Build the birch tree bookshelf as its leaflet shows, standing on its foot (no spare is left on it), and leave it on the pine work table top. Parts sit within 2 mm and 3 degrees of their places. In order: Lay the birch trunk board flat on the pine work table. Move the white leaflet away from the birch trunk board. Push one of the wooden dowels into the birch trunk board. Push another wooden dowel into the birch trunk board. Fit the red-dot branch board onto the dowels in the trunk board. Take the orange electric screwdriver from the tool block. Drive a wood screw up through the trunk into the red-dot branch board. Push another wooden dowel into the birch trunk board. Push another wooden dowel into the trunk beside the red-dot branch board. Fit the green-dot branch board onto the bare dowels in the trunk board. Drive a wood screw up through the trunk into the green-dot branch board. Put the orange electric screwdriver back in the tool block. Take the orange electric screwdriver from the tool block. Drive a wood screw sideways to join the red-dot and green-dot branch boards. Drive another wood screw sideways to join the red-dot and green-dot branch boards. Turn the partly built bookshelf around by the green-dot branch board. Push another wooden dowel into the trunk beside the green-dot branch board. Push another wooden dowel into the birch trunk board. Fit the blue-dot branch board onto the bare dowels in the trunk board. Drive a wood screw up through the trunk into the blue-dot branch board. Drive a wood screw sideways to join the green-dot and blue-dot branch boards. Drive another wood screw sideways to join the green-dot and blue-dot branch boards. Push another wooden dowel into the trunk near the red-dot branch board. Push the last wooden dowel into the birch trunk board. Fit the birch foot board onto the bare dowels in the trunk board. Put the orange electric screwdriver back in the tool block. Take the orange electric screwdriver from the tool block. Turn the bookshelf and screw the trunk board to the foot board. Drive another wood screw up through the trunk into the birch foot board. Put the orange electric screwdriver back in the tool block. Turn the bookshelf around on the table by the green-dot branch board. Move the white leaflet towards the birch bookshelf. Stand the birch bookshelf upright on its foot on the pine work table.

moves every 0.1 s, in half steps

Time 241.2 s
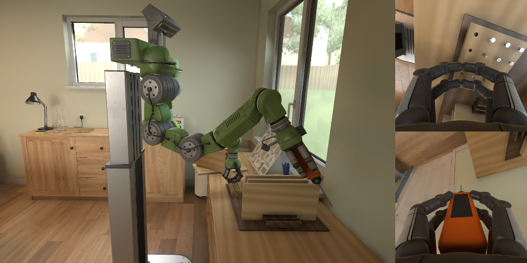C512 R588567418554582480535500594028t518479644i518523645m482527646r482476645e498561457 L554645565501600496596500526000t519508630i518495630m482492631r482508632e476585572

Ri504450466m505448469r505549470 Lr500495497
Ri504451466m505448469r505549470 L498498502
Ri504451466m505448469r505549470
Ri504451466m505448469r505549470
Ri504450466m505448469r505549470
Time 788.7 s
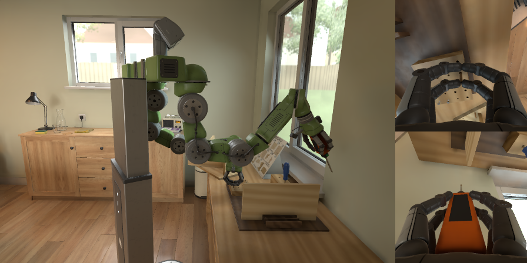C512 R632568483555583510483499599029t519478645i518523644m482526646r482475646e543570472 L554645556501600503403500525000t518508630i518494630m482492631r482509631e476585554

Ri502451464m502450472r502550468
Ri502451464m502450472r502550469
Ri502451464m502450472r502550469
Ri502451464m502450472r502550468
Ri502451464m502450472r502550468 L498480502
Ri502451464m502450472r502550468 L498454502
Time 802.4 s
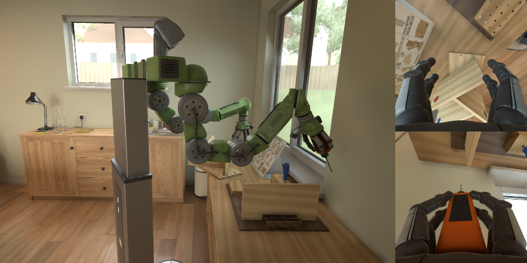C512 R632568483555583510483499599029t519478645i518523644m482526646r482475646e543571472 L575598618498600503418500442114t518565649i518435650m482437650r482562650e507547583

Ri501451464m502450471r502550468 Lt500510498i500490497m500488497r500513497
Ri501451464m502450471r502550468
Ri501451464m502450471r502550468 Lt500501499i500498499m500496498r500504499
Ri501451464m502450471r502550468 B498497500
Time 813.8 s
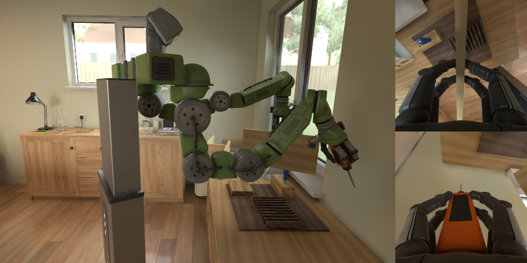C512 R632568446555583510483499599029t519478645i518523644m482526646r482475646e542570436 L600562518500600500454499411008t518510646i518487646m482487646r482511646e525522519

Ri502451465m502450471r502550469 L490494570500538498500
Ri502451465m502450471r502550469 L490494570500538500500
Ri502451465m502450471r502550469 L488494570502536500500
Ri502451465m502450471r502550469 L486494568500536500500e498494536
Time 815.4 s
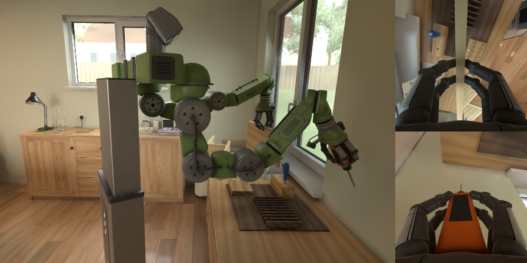C512 R632569446555583510483499599029t519478645i518523644m482526646r482475646e542570435 L593562563500600500403500477008t518510646i518487646m482487646r482511646e522523541

Ri502451465m502450471r502550469
Ri502451465m502450471r502550469 L492496500
Ri502451465m502450471r502550469
Ri502451465m502450471r502550469 L492496498
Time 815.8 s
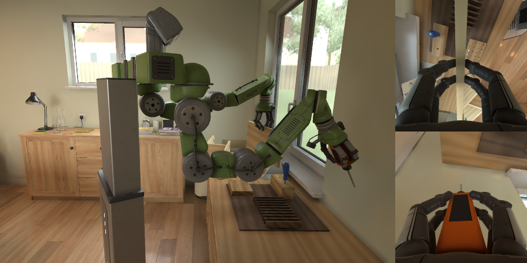C512 R632569446555583510483499599029t519478645i518523644m482526646r482475646e542570435 L593562563500600500403500477008t518510646i518487646m482487646r482511646e522523541

Ri502451465m502450471r502550469
Ri502451465m502450471r502550469
Ri502451465m502450471r502550469 L490494506500504498500
Ri502451465m502450471r502550469 L482494530500518498500
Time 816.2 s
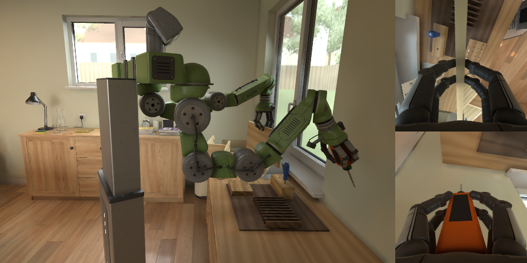C512 R632569446555583510483499599029t519478645i518523644m482526646r482475646e542570435 L593562563500600500403500477008t518510646i518487646m482487646r482511646e522524541

Ri502451465m502450471r502550469 L474494552500532500500e492498530
Ri502451465m502450471r502550469 L470494564500538500500e490492534
Ri502451465m502450471r502550469 L470494566500538500500t500465476i500549459m500549459r500455464e490494536
Ri502451465m502450471r502550469 L468496564500538500500e490498536
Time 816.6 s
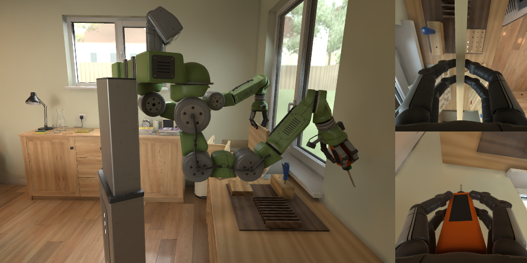C512 R632569446555583510483499599029t519478645i518523644m482526646r482475646e542570435 L588562575500600499400500503008t518510646i518487646m482487646r482511646e520524548

Ri502451465m502450471r502550469 L466494562500538500500e488498534
Ri502451465m502450471r502550469 L464494560500538500500e486500534
Ri502451465m502450471r502550469 L464494560500538498500e486498532
Ri502451465m502450471r502550469 L462494560502536498500e484498532
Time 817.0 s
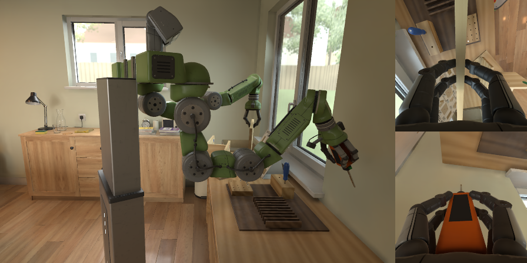C512 R632569446555583510483499599029t519478645i518523644m482526646r482475646e542570435 L583562587500600499404500527008t518510646i518487646m482487646r482511646e516524555

Ri502451465m502450471r502550469 L460494560502536500500e484496532
Ri502451465m502450471r502550469 L460496558500538500500e486496532
Ri502451465m502450471r502550469 L460494556500538500500e486498532
Ri502451465m502450471r502550469 L456494554500538500500e484498532
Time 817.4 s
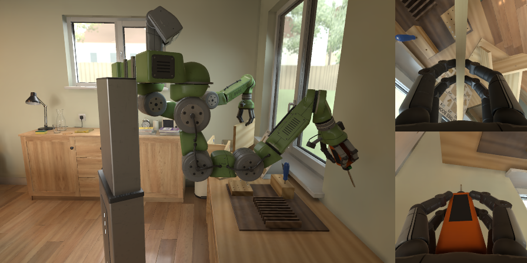C512 R632568446555583510483499599029t519478645i518523644m482526646r482475646e542570435 L575562601500600499417501555008t518510646i518487646m482487646r482511646e513524561

Ri502451465m502450471r502550469 L454494554500538500500e482498530
Ri502451465m502450471r502550469 L454494554502538500500e482500530
Ri502451465m502450471r502550469 L454496552502536500500e482500528
Ri502451465m502450471r502550469 L458502546500534500500e482504526
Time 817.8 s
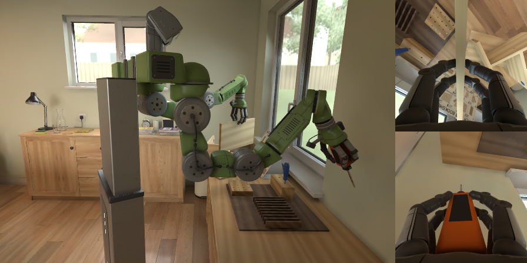C512 R632568446555583510483499599029t519478645i518523644m482526646r482475646e542570435 L567562613500600500435501576008t518510646i518487646m482487646r482511646e508524568

Ri502451465m502450471r502550469 L464514536500528500500e486510522
Ri502451465m502450471r502550469e504498502 L474534524500518500500e490528514
Ri502451465m502450471r502550469 L484552512500510500500
Ri502451465m502450471r502550469 L492566502e494548500
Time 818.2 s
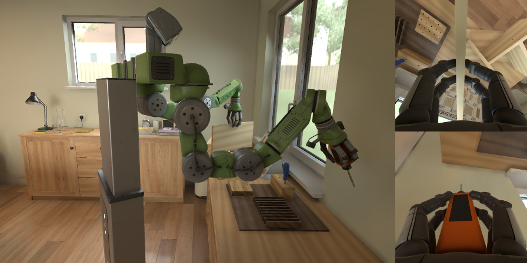C512 R632568447555583510483500599029t519478645i518523644m482526646r482475646e542570435 L562570620500600499447501585008t518510646i518487646m482487646r482511646e506530571

Ri502451465m502450471r502550469 L494572498
Ri502451465m502450471r502550469 L494574496
Ri502451465m502450471r502550469 L496574496502500498500
Ri502451465m502450471r502550469 L496576496
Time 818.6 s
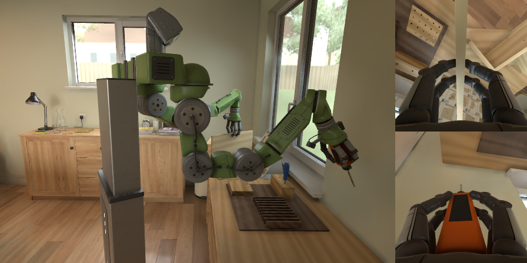C512 R632568446555583510483500599029t519478645i518523644m482526646r482475646e542570435 L562585620500600499448501585008t518510646i518487646m482487646r482511646e505542570

Ri502451465m502450471r502550469 L496574496
Ri502451465m502450471r502550469 L496568496500500500500
Ri502451465m502450471r502550469 L496560496
Rt499534483i502451465m502450471r502550469 L496542498
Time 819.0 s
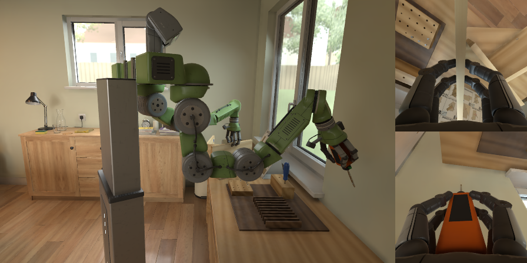C512 R632568447555583510483500599029t519478645i518523644m482526646r482475646e542570435 L562603620500600499448501585008t518510646i518487646m482487646r482511646e504552569

Ri502451465m502450471r502550469 L496524498
Ri502451465m502450471r502550469 L496506498
Ri502451464m502450470r502550468
Ri502451464m502450470r502550468
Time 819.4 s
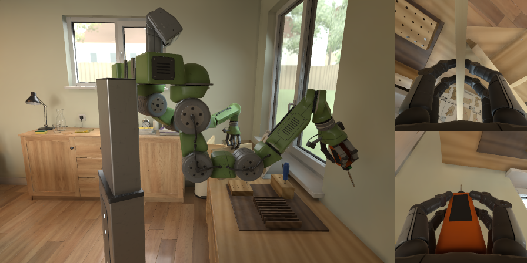C512 R632568447555583510483500599029t519478645i518523644m482526646r482475646e542570435 L562607620500600499448501585008t518510646i518487646m482487646r482511646e503555569

Ri502451465m502450471r502550469
Ri502451465m502450471r502550469
Ri502451465m502450471r502550469
Ri502451464m502450470r502550468 L498494496
Ri502451464m502450470r502550468 L500492494
Ri502451465m502450471r502550469
Ri502451465m502450471r502550469
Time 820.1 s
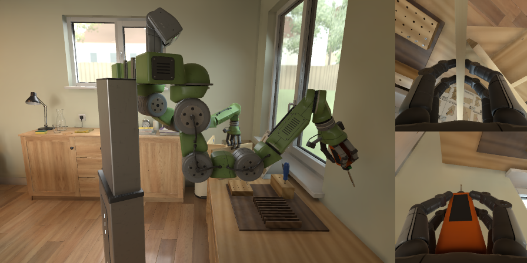C512 R632568446555583510483500599029t519478645i518523644m482526646r482475646e542570435 L562607619500600499448501585008t518510646i518487646m482487646r482511646e504554569

Ri502451465m502450471r502550469
Ri502451464m502450470r502550468
Ri502451464m502450470r502550468
Ri502451465m502450471r502550469
Ri502451465m502450471r502550469
Ri502451465m502450471r502550469
Ri502451464m502450470r502550468
Ri502451464m502450470r502550468 L494496500
Ri502451465m502450471r502550469 L494498502
Ri502451465m502450471r502550469 L492498506500502500500
Ri502451465m502450471r502550469 L492498508
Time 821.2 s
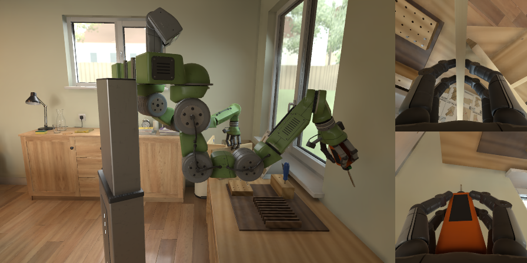C512 R632568446555583510483500599029t519478645i518523644m482526646r482475646e542570435 L562608620500600499448501586008t518510646i518487646m482487646r482511646e504554569

Ri502451464m502450470r502550468 L492500510500502500500
Ri502451464m502450470r502550468 L492502508
Ri502451465m502450471r502550469 L492502504
Ri502451465m502450471r502550469 L494504500
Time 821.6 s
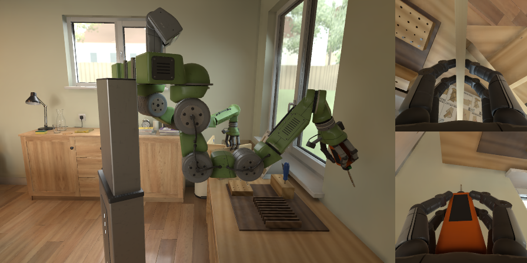C512 R632568447555583510483500599029t519478645i518523644m482526646r482475646e542570435 L561609622500600499449501586008t518510646i518487646m482487646r482511646e503554571

Ri502451465m502450471r502550469 L496504498
Ri502451464m502450470r502550468 L496504498
Ri502451464m502450470r502550468 L496504496
Ri502451465m502450471r502550469 L496506496
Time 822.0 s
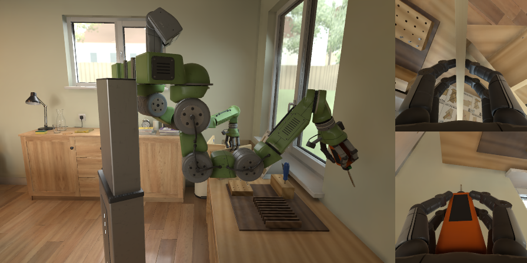C512 R632568446555583510483499599029t519478645i518523644m482526646r482475646e542570435 L561611623500600499449501586008t518510646i518487646m482487646r482511646e503554571

Ri502451465m502450471r502550469 L496508496
Ri502451465m502450471r502550469 L496510498
Ri502451464m502450470r502550468 L496514498
Ri502451464m502450470r502550468
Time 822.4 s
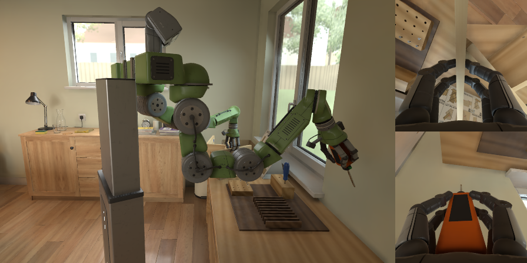C512 R632568446555583510483499599029t519478645i518523644m482526646r482475646e542570435 L561612623500600500449501586008t518510646i518487646m482487646r482511646e504554571

Ri502451465m502450471r502550469 L494512496498500500500
Ri502451465m502450471r502550469
Ri502451465m502450471r502550469
Ri502451464m502450470r502550468
Ri502451464m502450470r502550468
Ri502451465m502450471r502550469 L494514496
Ri502451465m502450471r502550469 L494518496
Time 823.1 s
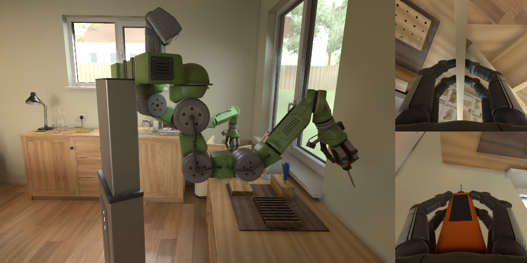C512 R632568446555583510483499599029t519478645i518523644m482526646r482475646e542570435 L561612623501600499449501586008t518510646i518487646m482487646r482511646e503554571

Ri502451465m502450471r502550469 L494522496
Ri502451464m502450470r502550468 L494526498
Ri502451464m502450470r502550468 L494530498
Ri502451465m502450471r502550469 L494534496
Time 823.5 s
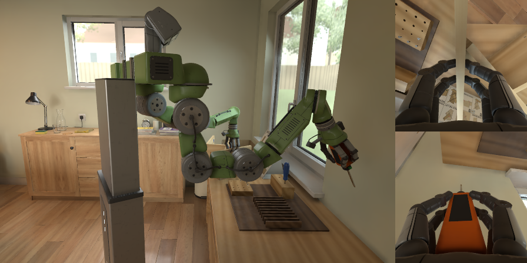C512 R632568446555583510483499599029t519478645i518523644m482526646r482475646e542570435 L561613623501600500449501586008t518510646i518487646m482487646r482511645e504554571

Ri502451465m502450471r502550469 L494538496t500464475i500548462m500548462r500454462
Ri502451465m502450471r502550469 L494544496
Ri502451464m502450470r502550468 L494546498
Ri502451464m502450470r502550468 L494550496
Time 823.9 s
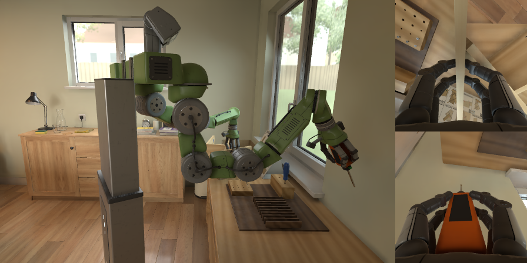C512 R632568446555583510483499599029t519478645i518523644m482526646r482475646e542570436 L561614623501600500450501586008t519510646i518487645m482487646r482511645e504554571

Ri502451465m502450471r502550469 L494552496
Ri502451465m502450471r502550469 L494554496
Ri502451465m502450471r502550469 L494556496
Ri502451464m502450470r502550468 L494556496
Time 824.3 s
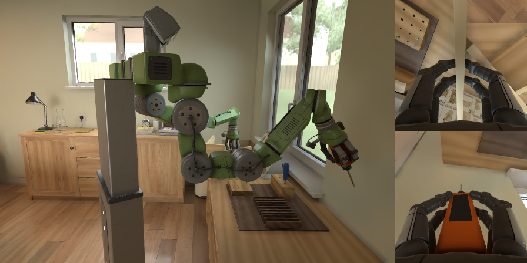C512 R632568445555583510483499599029t519478645i518523644m482526646r482475646e542570436 L561614623501600500450501586008t519510645i518486645m482487646r482510645e504553572

Ri502451464m502450470r502550468 L492558494
Ri502451465m502450471r502550469 L488564492
Ri502451465m502450471r502550469 L486564492
Ri502451465m502450471r502550469 L486564492
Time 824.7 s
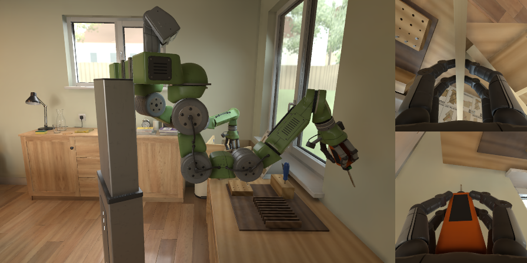C512 R632568445555583510483499599029t519478645i518523644m482526646r482475646e542570436 L561615623502600501450500586007t519510645i518486645m482487645r482510645e503555571

Ri502451464m502450470r502550468 L492564494
Ri502451464m502450470r502550468 L502562500
Ri502451465m502450471r502550469 L504562500
Ri502451465m502450471r502550469 L502560500
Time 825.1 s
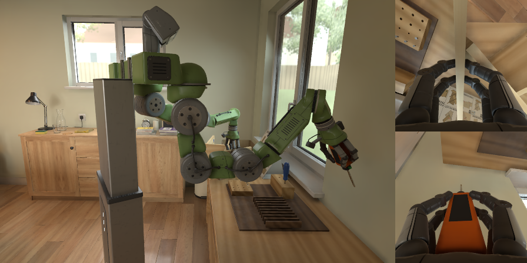C512 R631568445555583510483499599029t519478645i518523644m482526646r482475646e542570436 L561615623501600500450501586007t519510645i518486645m482487645r482510645e505551572

Ri502451465m502450471r502550469 L496560498
Ri502451464m502450470r502550468 L488560492
Ri502451464m502450470r502550468 L484560490
Ri502451465m502450471r502550469
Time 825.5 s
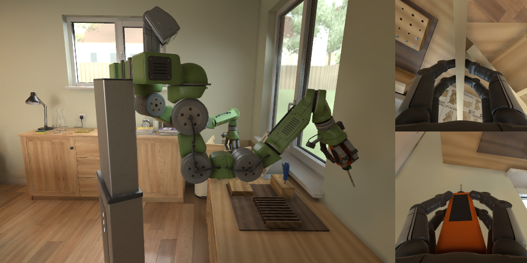C512 R632568445555583510483499599029t519478645i518523644m482526646r482475646e542570436 L561615623502600501450500586008t519510645i518486645m482487645r482510645e503555571

Ri502451465m502450471r502550469 L492560494
Ri502451465m502450471r502550469 L500560498
Ri502451464m502450470r502550468 L504560500
Ri502451464m502450470r502550468
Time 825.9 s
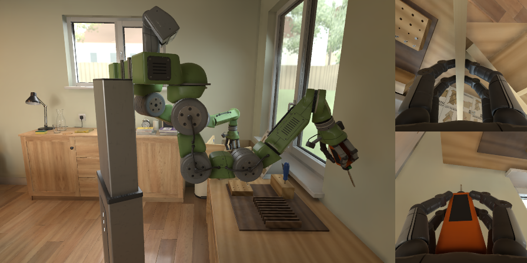C512 R631568445555583510483499599029t519478645i518523644m482526646r482475646e542570436 L561615623501600500450501586008t519510645i518486645m482487645r482510645e505551572

Ri502451465m502450471r502550469 L498560498
Ri502451465m502450471r502550469 L494560496
Ri502451465m502450471r502550469 L492558494
Ri502451464m502450470r502550468
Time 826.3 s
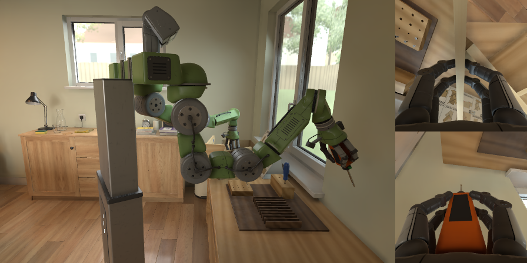C512 R631568445555583510483499599029t519478645i518523644m482526646r482475646e542570436 L561615623502600500450501586008t519510645i518486645m482487645r482510645e504553572

Ri502451464m502450470r502550468
Ri502451465m502450471r502550469
Ri502451464m502450470r502550469
Ri502451465m502450471r502550469
Ri502451465m502450471r502550469
Ri502451465m502450471r502550469 L494556496
Ri502451464m502450470r502550468 L494548496
Ri502451464m502450470r502550468 L494540496498500502500
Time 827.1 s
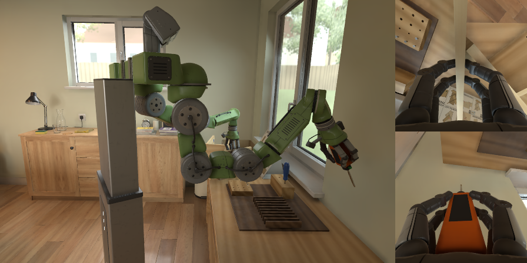C512 R632568445555583510483499599029t519478645i518523644m482526646r482475646e542570436 L561615623502600500450501586008t519510645i518486645m482487645r482510645e504553572

Ri502451465m502450471r502550469 L494528496
Ri502451464m502450470r502550469 L496518498498500500500
Ri502451464m502450470r502550469 L496508498
Ri502451465m502450471r502550469 L496502498500500498500
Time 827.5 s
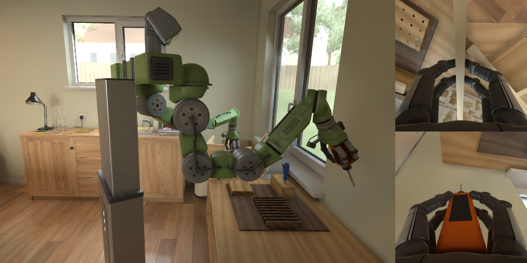C512 R632568446555583510483499599029t519478645i518523644m482526646r482475646e543570436 L561615623501600500450501587008t519510645i518486645m482487646r482511645e503555571

Ri502451465m502450471r502550469 L496498498
Ri502451465m502450471r502550469 L496500498t500480490i500529485m500529485r500473485
Ri502451464m502450470r502550469 Lt500500499i500501500m500501500r500499500
Ri502451464m502450470r502550469 Lt500501500i500499500m500499500r500501500
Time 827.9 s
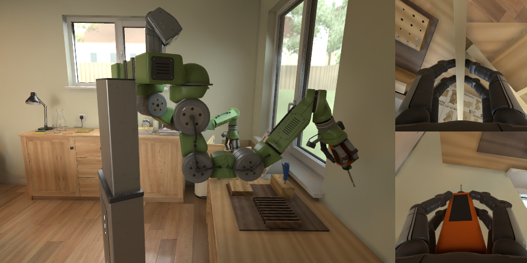C512 R632568446555583510483499599029t519478645i518523644m482526646r482475646e542570435 L561615623502600500450501587009t519511646i518486646m482486646r482512646e503556570

Ri502451465m502450471r502550469 Lt500501500i500499500m500499500
Ri502451465m502450471r502550469 Lt500501499i500499499m500499499r500501499
Ri502451465m502450471r502550469 Lt500502499i500499499m500499499r500501499
Ri502451464m502450470r502550469 Lt500510500i500492500m500492500r500509500
Ri502451464m502450470r502550469 Lt500512501i500490501m500491500r500511501
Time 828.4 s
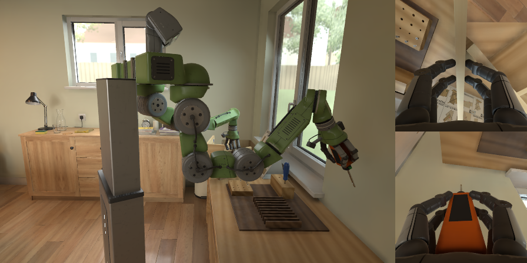C512 R632568446555583510483499599029t519478645i518523644m482526646r482475646e542570435 L561615623502600500450501587019t519515645i518480646m482481646r482517645e503557570

Ri502451464m502450470r502550469 Lt500514502i500493501m500494501r500508501
Ri502451465m502450471r502550469 Lt500512502i500499501
Ri502451465m502450471r502550469 L492494500t500511501
Ri502451464m502450470r502550469 L490480502t500510502
